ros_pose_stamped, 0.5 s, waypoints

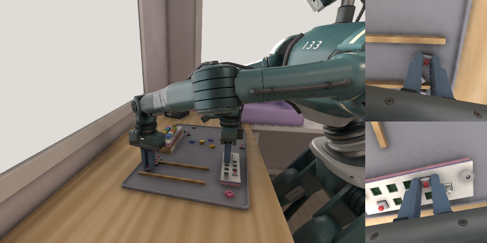R 297 -8 39, 0 0 -100, -11 -99 0, 16. L 559 50 26, 0 0 -100, 94 -34 0, 13. Base. Camera 376 629 390, 11 -94 -33, -99 -12 0
right_pose: {position: {x: 0.2966, y: -0.0077, z: 0.0386}, orientation: {x: 0.998, y: -0.056, z: -0.002, w: 0.000}}
right_gripper: {position: 0.0156}
left_pose: {position: {x: 0.5588, y: 0.0504, z: 0.0260}, orientation: {x: 0.819, y: 0.574, z: -0.002, w: 0.000}}
left_gripper: {position: 0.0126}
base: {forward: 0.0000, left: 0.0000, turn_left: 0.000}

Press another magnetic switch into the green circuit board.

right_pose: {position: {x: 0.3232, y: -0.0496, z: 0.0605}, orientation: {x: 1.000, y: -0.008, z: -0.002, w: 0.000}}
right_gripper: {position: 0.0236}
left_pose: {position: {x: 0.5458, y: 0.0520, z: 0.0348}, orientation: {x: 0.814, y: 0.581, z: -0.001, w: 0.001}}
left_gripper: {position: 0.0000}
base: {forward: 0.0000, left: -0.0001, turn_left: 0.000}
